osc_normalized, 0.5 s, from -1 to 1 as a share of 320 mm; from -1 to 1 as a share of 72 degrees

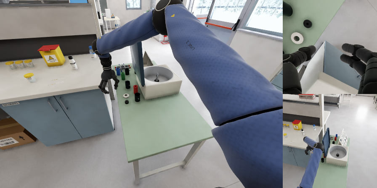R 888 88 177, -7 3 -100, -61 79 7, 64, tips 0 -48 175, 15 38 167, -15 38 167. Base. Head -11 40. Camera 141 -18 738, 75 -15 -65, -19 -98 0

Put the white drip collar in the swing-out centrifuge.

[0.210, -0.217, -0.185, -0.032, -0.003, 0.102, 0.30, 0.000, 0.017, -0.012, 0.000, -0.009, -0.001, 0.000, -0.009, -0.001, 0.000, 0.000, 0.000, 0.000, 0.000]
